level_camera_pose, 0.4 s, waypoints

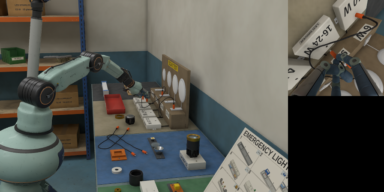R 9 584 2030, 59 69 42, 59 -72 36, 16, tips 0 28 101, 5 5 147, -11 6 147. Base. Camera 673, 0 27 96, 100 0 0
R502646758559569542559428536016t500500500i500500500m500500500 B500500500

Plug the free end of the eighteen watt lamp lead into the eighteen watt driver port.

R502649758559569542559428536001i488499494m511498495
